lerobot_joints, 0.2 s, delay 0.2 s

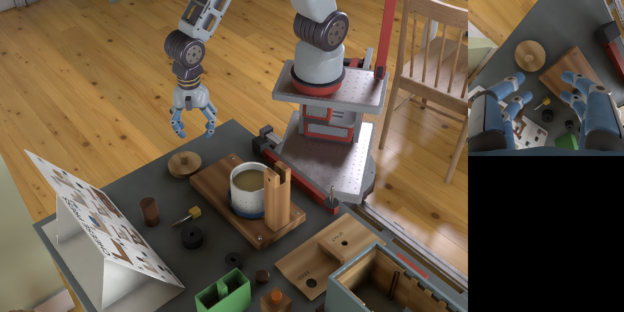R joints 32 23 113 1 44 -137, 705 -259 170, 1 0 -100, -26 97 0, 58, tips 18 -41 147, 18 32 147, -18 33 147, -18 -32 147. Torso joints 404. Base. Camera 1705 223 1087, -69 -26 -68, -30 95 -5
{"j1.pos": 31.8, "j2.pos": 22.6, "j3.pos": 112.6, "j4.pos": 0.6, "j5.pos": 44.4, "j6.pos": -137.1, "grip.pos": 46, "thumb_x.pos": 18.5, "thumb_y.pos": -41.2, "thumb_z.pos": 146.6, "index_x.pos": 18.4, "index_y.pos": 32.5, "index_z.pos": 146.9, "middle_x.pos": -18.4, "middle_y.pos": 32.5, "middle_z.pos": 146.6, "ring_x.pos": -18.4, "ring_y.pos": -32.4, "ring_z.pos": 146.8, "t1.pos": 404.3, "forward.pos": 0.0, "left.pos": 0.0, "turn_left.pos": 0.0}

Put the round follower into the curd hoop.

{"j1.pos": 39.0, "j2.pos": 29.5, "j3.pos": 113.3, "j4.pos": 0.1, "j5.pos": 36.9, "j6.pos": -143.9, "grip.pos": 29, "thumb_x.pos": 18.5, "thumb_y.pos": -27.2, "thumb_z.pos": 146.1, "index_x.pos": 18.4, "index_y.pos": 21.3, "index_z.pos": 145.4, "middle_x.pos": -18.4, "middle_y.pos": 21.3, "middle_z.pos": 145.1, "ring_x.pos": -18.4, "ring_y.pos": -21.4, "ring_z.pos": 145.3, "t1.pos": 404.2, "forward.pos": 0.0, "left.pos": 0.1, "turn_left.pos": 0.0}
